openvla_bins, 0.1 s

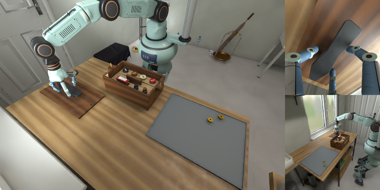R -428 -31 729, 0 69 72, -46 64 -61, 84, tips 0 -50 147, 43 24 147, -43 25 147. Base. Camera 561, 1 -69 -72

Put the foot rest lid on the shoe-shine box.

128 129 129 128 128 128 150 128 128 128 128 128 128 128 128 128 128 128 128
